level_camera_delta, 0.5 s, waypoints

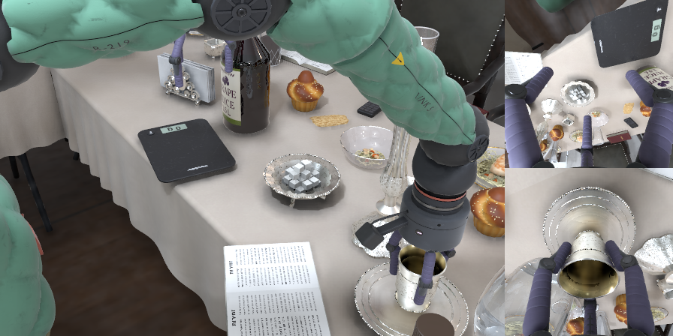R 235 559 521, 1 100 0, -78 1 63, 59. L -100 394 855, 0 100 0, -59 0 81, 102. Camera 646, 0 57 82, 100 0 0

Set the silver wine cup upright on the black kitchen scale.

R499453500500500500491 L500500500500500500500
